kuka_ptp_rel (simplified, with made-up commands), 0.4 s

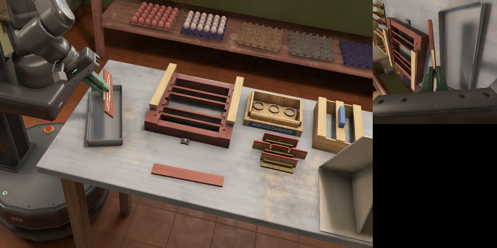R joints 45 15 99 45 56 2, 411 -229 109, 60 23 -77, -71 -28 -64, 5. Torso joints 347. Base. Camera 766 -1039 808, -10 72 -69, 98 21 8

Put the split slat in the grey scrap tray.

PTP_REL {A1 1.11, A2 -0.95, A3 1.34, A4 0.58, A5 -0.58, A6 0.00}
GRIP(0.2)
